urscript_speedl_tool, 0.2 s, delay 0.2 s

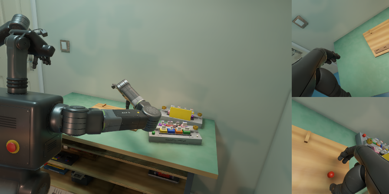R -46 533 1168, 0 100 0, 62 0 78, 61, tips 15 11 125, 24 88 126, 6 87 126, -10 40 66, -21 40 59. L -531 238 1028, 0 100 0, -14 0 -99, 96, tips 15 12 123, 21 -106 124, 4 -106 125, -13 -107 122, -28 -104 102. Base. Camera 598, 3 34 94, 100 -9 0

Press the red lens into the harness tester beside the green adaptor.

speedl(in_tool([0.001, 0.000, 0.025, 0.00, 0.00, -0.06]), a=5) # right
rq_move(169) # right
set_thumb([0.000, 0.003, 0.001]) # right
set_index([-0.001, -0.040, 0.001]) # right
set_middle([0.000, -0.035, 0.000]) # right
set_ring([0.000, 0.000, 0.000]) # right
set_little([0.000, 0.000, 0.000]) # right
speedl(in_tool([0.000, 0.000, 0.000, 0.00, 0.00, 0.00]), a=5) # left
rq_move(0) # left
set_thumb([0.000, 0.000, 0.000]) # left
set_index([0.000, 0.000, 0.000]) # left
set_middle([0.000, 0.000, 0.000]) # left
set_ring([0.000, 0.000, 0.000]) # left
set_little([0.000, 0.000, 0.000]) # left
set_base([0.000, 0.000, 0.00])
